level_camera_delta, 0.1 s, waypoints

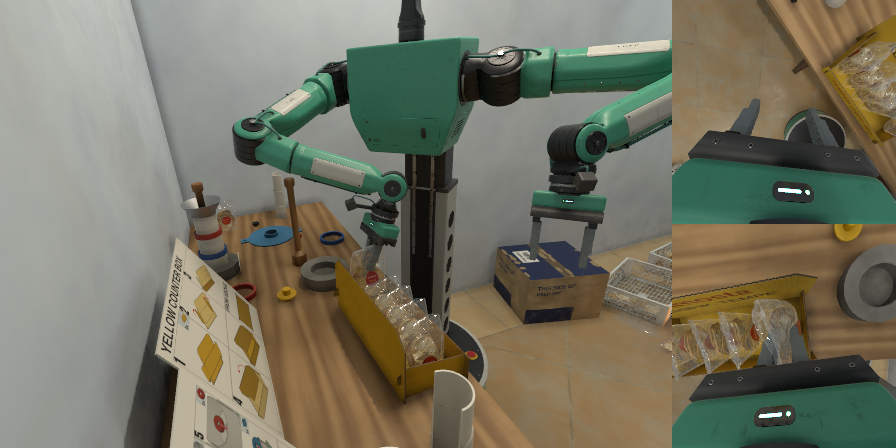R 46 477 821, -33 93 -13, -36 0 93, 18. L 388 364 602, -15 95 -26, -87 0 50, 69. Base. Camera 621, -3 40 92, 100 8 0

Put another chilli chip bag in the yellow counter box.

R496551508499499500498 L500500500 B500500500
